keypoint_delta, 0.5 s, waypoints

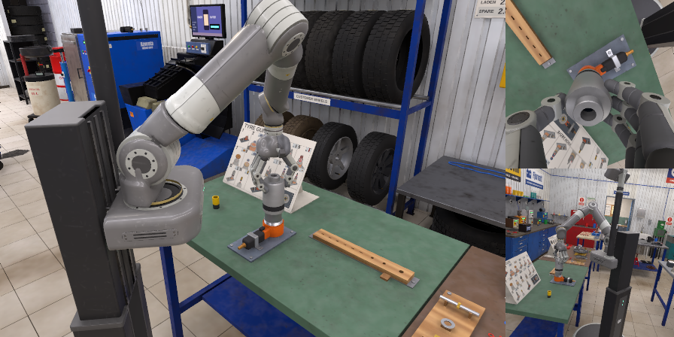R 57 543 1106, -1 100 -2, -98 -1 -18, 68, tips 0 -49 175, 30 32 178, 0 43 178, -30 31 178. Base. Camera 752, -1 40 91, 100 2 0

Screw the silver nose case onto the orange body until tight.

R499506500487499499515500504t500525495i500486497m500485498r500487497 B500500500
